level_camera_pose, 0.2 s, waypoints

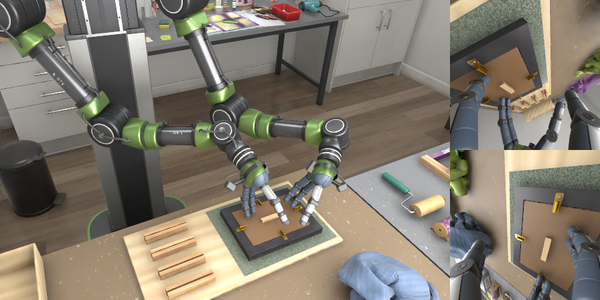R 118 724 686, 32 85 -42, -51 53 68, 126, tips 0 -75 145, 12 74 146, -12 75 146. L 203 721 706, -53 76 -38, 5 -41 -91, 126, tips 0 75 145, 12 -66 150, -12 -74 146. Base. Camera 809, 1 60 80, 100 -1 0
R529681421532585458449553568126t500500500i500500500m500500500 L551680426447576462505459409126t500500500i500500500m500500500 B500500500

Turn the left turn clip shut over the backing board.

R528678421534582453452558566126i500502500m500504499 L552678428450577460505457410121i500515503m500499500
